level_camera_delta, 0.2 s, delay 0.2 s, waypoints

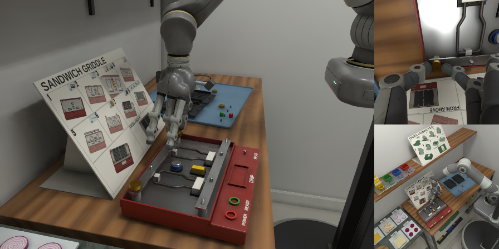R -18 355 754, 0 100 1, -42 1 -91, 19, tips 0 -22 175, 30 106 172, 0 20 178, -30 99 174. Base. Camera 1301, 1 42 91, 100 -3 0

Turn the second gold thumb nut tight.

R500500500500551501507t500496500i500499500m500504500r500505497 B500500500
